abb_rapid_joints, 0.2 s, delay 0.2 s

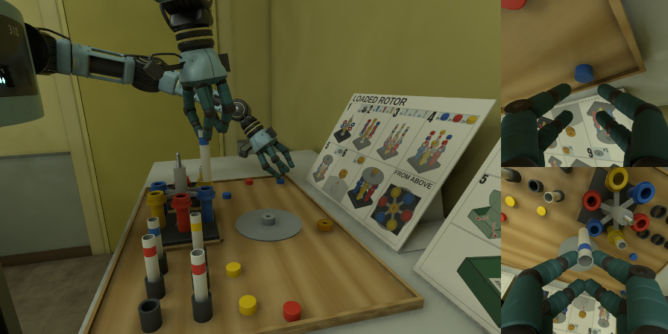R joints 105 41 -99 105 -84 83 130, 484 -126 225, 13 5 -99, -39 92 -1, 11, tips 19 -13 131, 19 15 131, -19 6 128, -19 -6 128. L joints 80 24 -109 51 -69 28 70, 706 136 54, 51 -38 -77, 60 80 0, 29, tips 19 22 131, 19 -23 131, -19 -22 131, -19 22 131. Torso joints 706. Base. Camera 449 -638 301, 19 94 -28, 98 -21 -3
T_ROB_R: MoveAbsJ [104.9,41.0,-98.6,104.9,-84.3,82.6,130.4], vmax, fine, tool0;
T_ROB_R: g_MoveTo 11.0;
T_ROB_R: Set_thumb [18.6,-12.6,130.7];
T_ROB_R: Set_index [18.6,14.5,131.1];
T_ROB_R: Set_middle [-18.6,6.0,127.8];
T_ROB_R: Set_ring [-18.6,-5.9,127.8];
T_ROB_L: MoveAbsJ [80.4,23.8,-108.9,50.8,-68.7,27.9,70.0], vmax, fine, tool0;
T_ROB_L: g_MoveTo 29.0;
T_ROB_L: Set_thumb [18.7,22.3,131.1];
T_ROB_L: Set_index [18.6,-22.9,131.3];
T_ROB_L: Set_middle [-18.6,-22.1,130.9];
T_ROB_L: Set_ring [-18.6,21.9,131.0];
Set_torso [706.0];
Set_base [0.0,0.0,0.0];

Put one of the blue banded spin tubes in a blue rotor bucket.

T_ROB_R: MoveAbsJ [104.9,38.2,-99.9,105.3,-84.6,80.5,133.5], vmax, fine, tool0;
T_ROB_R: g_MoveTo 0.0;
T_ROB_R: Set_thumb [18.6,-1.8,126.6];
T_ROB_R: Set_index [18.6,-3.2,123.9];
T_ROB_R: Set_middle [-18.6,-0.9,124.6];
T_ROB_R: Set_ring [-18.6,1.1,124.6];
T_ROB_L: g_MoveTo 28.9;
T_ROB_L: Set_thumb [18.6,22.3,131.1];
T_ROB_L: Set_index [18.6,-22.7,131.6];
T_ROB_L: Set_middle [-18.6,-22.0,130.5];
T_ROB_L: Set_ring [-18.6,21.8,130.8];
